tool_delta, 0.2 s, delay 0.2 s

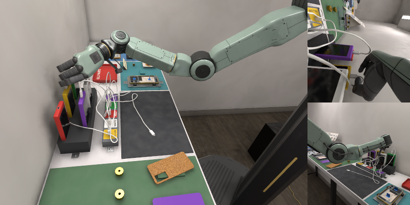R -285 344 521, -86 46 -24, 12 -27 -96, 9, tips 22 36 129, 24 76 131, 8 52 90, -13 48 79. Base. Camera 532, 5 61 79, 100 -9 0

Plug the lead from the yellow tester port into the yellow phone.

R501500498500500500501t501499500i500501500m500500500r500500500 B500500500
